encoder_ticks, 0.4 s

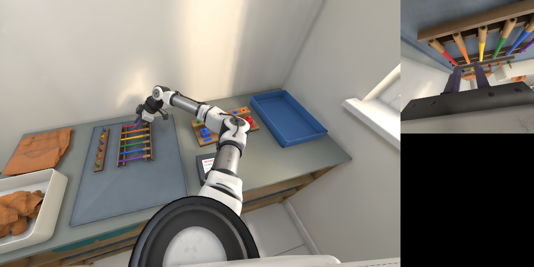R joints 30 75 -89 81 111 -61 123, 786 275 893, -11 70 -71, -99 -15 0, 30. Torso joints 678. Base. Camera 246 -6 1464, 62 -5 -78, -7 -100 0
2385,2902,1039,2975,3313,1360,3444,30,678,0,0,2048

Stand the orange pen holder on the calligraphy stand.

2388,2898,1037,2976,3309,1363,3439,30,678,0,0,2048
